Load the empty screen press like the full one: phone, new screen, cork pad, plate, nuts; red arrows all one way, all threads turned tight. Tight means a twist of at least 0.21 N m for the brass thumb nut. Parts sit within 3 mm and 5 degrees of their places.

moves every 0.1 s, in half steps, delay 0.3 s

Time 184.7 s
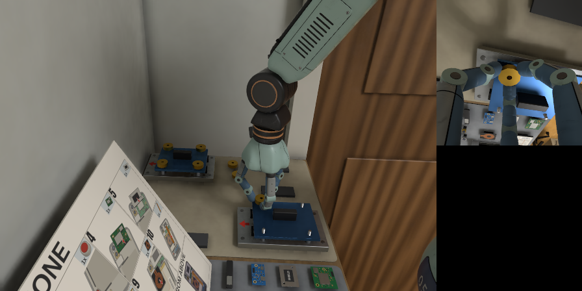C530 R526615395500600500594500467022t500481646i517510646m484510646e574484368

R500500500500484500500t500499500i501500500m499501500
R501498502500464500500t500497500i503501500m498502500
R501496502500442500500t500496500i503502500m497502500
R500496500500416500500
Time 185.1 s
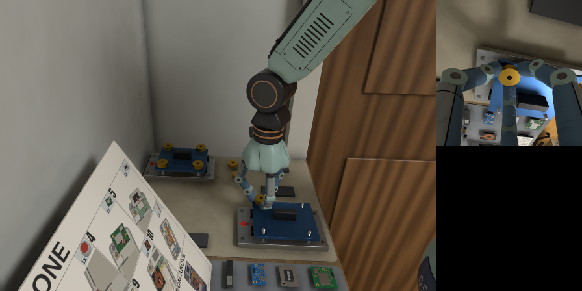C530 R525615395500600500595501468023t500481646i517510646m483510647e574484368

R500496500500398500500i501500500
R500496500500390500500t500499500i501500500m499501500
R500498500499386498500t500499500
R500500500497386499500t500499500i501501500
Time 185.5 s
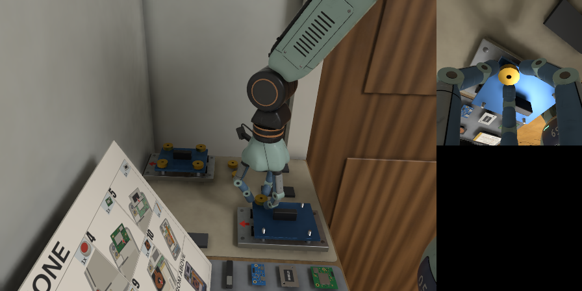C530 R526614395499600501599500511030t500477647i520512646m480512647e574484368

R500500500498386501500m499500500
R500500500500386500500
R500500500500386500500
R500500500498386501500
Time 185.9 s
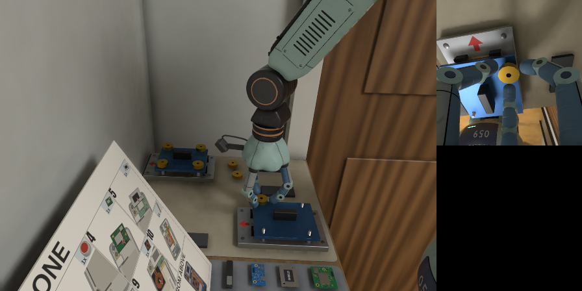C530 R525614395500600500558500582032t500476647i521512646m479512647e574484368

R500500500500386500500
R500500500500388500500
R500500500500386500500
R500502500500386500500
